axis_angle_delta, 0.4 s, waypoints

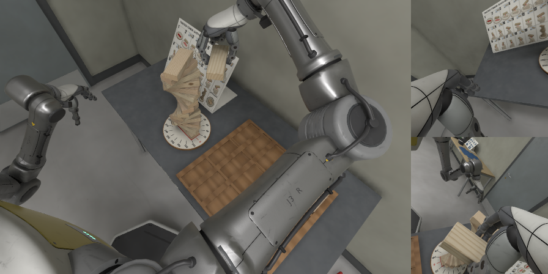R 661 -124 1183, -1 0 -100, -21 98 0, 45, tips 13 19 134, 25 80 135, 7 80 135, -11 46 60. L 476 336 949, -1 0 -100, -97 -26 1, 104, tips 9 10 133, 25 -112 135, 6 -113 135, -11 -113 131. Base. Camera 175 -276 1587, 48 19 -86, 37 -93 1

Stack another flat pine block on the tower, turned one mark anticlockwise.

right position: 0.5 9.9 0.6; rotation: 0.08 -0.06 1.00 6.7; gripper: 3.0; thumb: 0.1 1.8 -0.3; index: 0.0 -0.7 -0.1; middle: 0.0 -0.8 -0.2; ring: 0.0 0.0 0.0
left position: 0.0 0.0 0.0; rotation: -0.92 0.10 -0.37 0.1
base: 0.0 0.0 0.0
